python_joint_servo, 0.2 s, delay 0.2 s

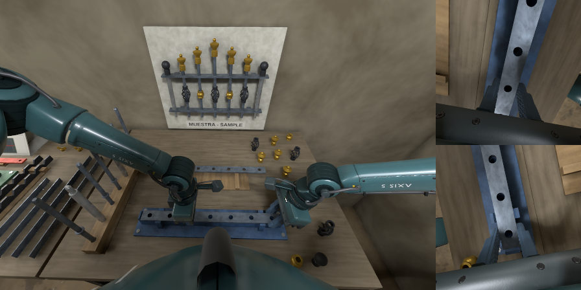R joints 91 56 -124 124 -103 44 -20, 333 -163 56, 1 33 -94, 100 -2 0, 30. L joints 99 22 -128 117 -100 55 4, 340 81 57, 0 -1 -100, -100 2 0, 30. Torso joints 431. Base. Head 0 43. Camera 112 0 564, 73 0 -69, 0 -100 0
right.servo_j([1.582, 0.981, -2.170, 2.169, -1.799, 0.766, -0.352])
right.gripper.move(0.030)
left.servo_j([1.721, 0.383, -2.234, 2.044, -1.740, 0.956, 0.075])
left.gripper.move(0.030)
torso.move(0.431)
base.move(0.000, 0.000, 0.000)
head.move(-0.002, 0.755)

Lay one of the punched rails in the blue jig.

right.servo_j([1.582, 0.981, -2.170, 2.165, -1.790, 0.766, -0.371])
right.gripper.move(0.044)
left.servo_j([1.720, 0.379, -2.234, 2.041, -1.738, 0.963, 0.084])
left.gripper.move(0.044)
